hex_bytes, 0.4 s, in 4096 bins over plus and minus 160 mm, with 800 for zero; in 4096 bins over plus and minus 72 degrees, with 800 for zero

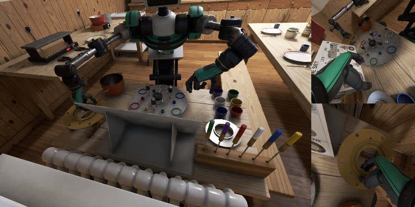R -367 482 558, 35 78 51, -46 62 -64, 9, tips 15 37 123, 24 63 125, 6 60 125, -10 40 59, -21 40 53. L 168 377 490, 0 100 1, 96 0 -27, 70, tips 15 -4 125, 24 -89 125, 6 -89 125, -10 -40 66, -22 -39 60. Base. Camera 1261, -5 67 74, 100 7 0

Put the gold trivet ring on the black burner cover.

45C4947D3800800800FFF7FC7A182580382E81180582B81080180A7F37FB80D7F480080080080080080044A800800800800800800800800800800800800800800800800800800
